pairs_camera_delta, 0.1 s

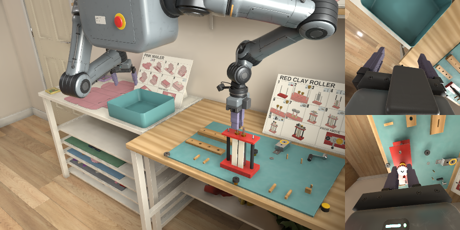R 252 36 1224, 6 90 42, 64 -36 68, 26. L -236 -166 1595, 13 76 64, 98 1 -21, 94. Base. Camera 783, -7 -90 -43

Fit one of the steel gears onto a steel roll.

R: position x=+0 y=+5 z=+2 grip=-24 | L: position x=+0 y=+0 z=+0 | base forward=+0 left=+0 turn_left=+0.0
